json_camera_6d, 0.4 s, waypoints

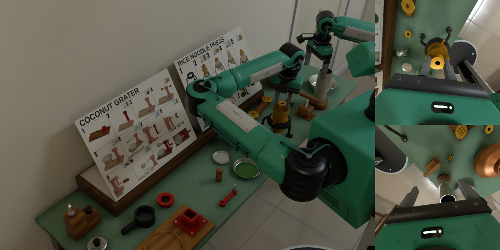R 529 -234 1701, -1 78 63, -34 -59 73, 104. L 359 -81 1547, 0 77 63, 90 28 -34, 33. Base. Camera 1111, 0 -78 -63
{"right": {"position": [0.529, -0.234, 1.701], "rotation": [-0.941, 0.207, -0.268, -0.338, -0.593, 0.731], "gripper": 0.104}, "left": {"position": [0.359, -0.081, 1.547], "rotation": [0.437, -0.571, 0.695, 0.899, 0.278, -0.337], "gripper": 0.033}, "base": [0.000, 0.000, 0.000]}

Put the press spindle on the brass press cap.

{"right": {"position": [0.527, -0.193, 1.718], "rotation": [-0.832, 0.345, -0.435, -0.555, -0.529, 0.642], "gripper": 0.104}, "left": {"position": [0.360, -0.092, 1.538], "rotation": [0.444, -0.567, 0.694, 0.896, 0.282, -0.343], "gripper": 0.050}, "base": [0.000, 0.000, 0.000]}
